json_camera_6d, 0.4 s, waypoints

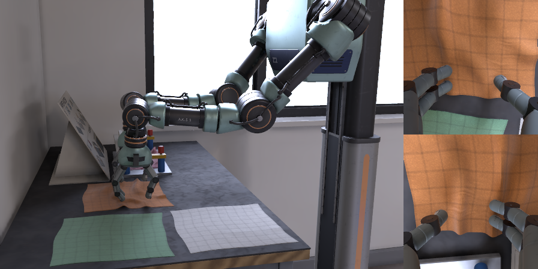R -223 134 1349, -1 100 5, -98 0 -22, 56, tips 0 -40 145, 12 33 147, -12 33 147. L -190 166 1186, -8 94 32, 98 1 22, 56, tips 0 40 146, 12 -33 147, -12 -33 147. Base. Camera 426, 1 -98 -19
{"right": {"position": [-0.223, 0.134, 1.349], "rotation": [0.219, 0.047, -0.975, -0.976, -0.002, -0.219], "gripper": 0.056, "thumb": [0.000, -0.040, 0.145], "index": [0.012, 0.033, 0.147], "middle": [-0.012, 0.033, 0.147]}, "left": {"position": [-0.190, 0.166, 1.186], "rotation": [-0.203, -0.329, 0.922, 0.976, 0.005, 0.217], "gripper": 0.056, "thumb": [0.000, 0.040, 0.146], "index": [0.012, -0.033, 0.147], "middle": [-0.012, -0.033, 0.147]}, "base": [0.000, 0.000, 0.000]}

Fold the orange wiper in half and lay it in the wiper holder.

{"right": {"position": [-0.229, 0.132, 1.350], "rotation": [0.218, 0.073, -0.973, -0.976, 0.003, -0.218], "gripper": 0.042, "thumb": [0.000, -0.029, 0.144], "index": [0.012, 0.026, 0.146], "middle": [-0.012, 0.026, 0.145]}, "left": {"position": [-0.194, 0.165, 1.185], "rotation": [-0.206, -0.306, 0.930, 0.976, 0.004, 0.217], "gripper": 0.041, "thumb": [0.000, 0.028, 0.145], "index": [0.012, -0.026, 0.147], "middle": [-0.012, -0.026, 0.146]}, "base": [0.000, 0.000, 0.000]}
